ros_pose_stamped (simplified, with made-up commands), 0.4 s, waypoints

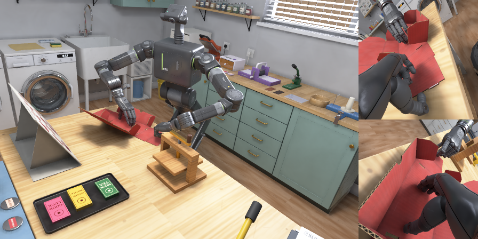R 458 -33 796, 11 1 -99, 2 100 1, 85, tips 15 -5 124, 21 96 125, 4 95 125, -12 97 122, -28 97 106. L 475 227 783, 0 -20 -98, 2 98 -20, 29, tips 16 -16 107, 16 -78 108, 6 -43 74, -10 -40 67, -21 -39 60. Base. Camera 1471 888 1522, -77 -44 -46, -53 84 10
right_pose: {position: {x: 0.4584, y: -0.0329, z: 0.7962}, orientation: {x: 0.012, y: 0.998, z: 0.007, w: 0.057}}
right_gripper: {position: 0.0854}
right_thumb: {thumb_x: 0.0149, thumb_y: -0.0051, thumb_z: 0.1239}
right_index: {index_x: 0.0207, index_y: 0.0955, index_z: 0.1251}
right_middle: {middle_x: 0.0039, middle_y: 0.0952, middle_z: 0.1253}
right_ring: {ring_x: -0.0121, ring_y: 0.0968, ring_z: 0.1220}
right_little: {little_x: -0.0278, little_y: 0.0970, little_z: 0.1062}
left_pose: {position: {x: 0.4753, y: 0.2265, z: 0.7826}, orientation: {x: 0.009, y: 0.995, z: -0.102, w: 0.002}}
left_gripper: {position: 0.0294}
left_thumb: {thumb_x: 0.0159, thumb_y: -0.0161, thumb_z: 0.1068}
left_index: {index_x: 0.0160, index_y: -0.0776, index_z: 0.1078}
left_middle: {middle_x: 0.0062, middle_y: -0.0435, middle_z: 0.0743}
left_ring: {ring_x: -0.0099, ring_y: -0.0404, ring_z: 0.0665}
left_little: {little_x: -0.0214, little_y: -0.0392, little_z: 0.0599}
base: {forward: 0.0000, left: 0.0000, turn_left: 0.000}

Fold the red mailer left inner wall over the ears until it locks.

right_pose: {position: {x: 0.4575, y: -0.0356, z: 0.7813}, orientation: {x: 0.010, y: 0.998, z: 0.007, w: 0.054}}
right_gripper: {position: 0.0699}
right_thumb: {thumb_x: 0.0147, thumb_y: -0.0009, thumb_z: 0.1247}
right_index: {index_x: 0.0213, index_y: 0.0953, index_z: 0.1253}
right_ring: {ring_x: -0.0122, ring_y: 0.0966, ring_z: 0.1220}
right_little: {little_x: -0.0275, little_y: 0.0972, little_z: 0.1058}
left_pose: {position: {x: 0.4746, y: 0.2146, z: 0.7810}, orientation: {x: 0.010, y: 0.995, z: -0.103, w: 0.000}}
left_gripper: {position: 0.0295}
left_thumb: {thumb_x: 0.0158, thumb_y: -0.0156, thumb_z: 0.1065}
left_index: {index_x: 0.0158, index_y: -0.0777, index_z: 0.1074}
left_middle: {middle_x: 0.0062, middle_y: -0.0435, middle_z: 0.0744}
left_ring: {ring_x: -0.0102, ring_y: -0.0404, ring_z: 0.0661}
left_little: {little_x: -0.0211, little_y: -0.0392, little_z: 0.0599}
base: {forward: -0.0001, left: 0.0000, turn_left: 0.000}
